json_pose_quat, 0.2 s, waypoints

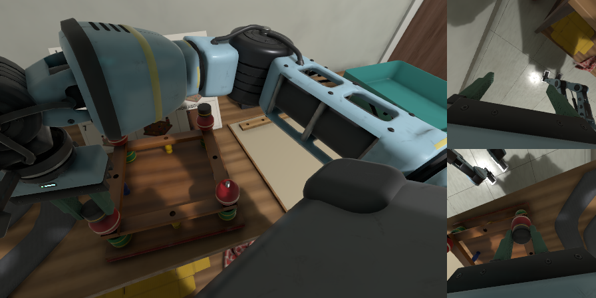R 447 18 156, 0 1 -100, 46 89 1, 34. L 303 548 156, 0 0 -100, 0 -100 0, 110. Base. Head -39 47. Camera 190 -50 470, 53 -43 -73, -63 -78 0
{"right": {"position": [0.447, 0.018, 0.156], "rotation": [0.001, 0.234, 0.972, 0.003], "gripper": 0.034}, "left": {"position": [0.303, 0.548, 0.156], "rotation": [0.000, -1.000, -0.001, 0.000], "gripper": 0.110}, "base": [0.000, 0.000, 0.000], "head": [-0.679, 0.819]}

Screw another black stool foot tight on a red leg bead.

{"right": {"position": [0.447, 0.017, 0.157], "rotation": [-0.002, 0.463, 0.887, 0.005], "gripper": 0.000}, "head": [-0.678, 0.819]}
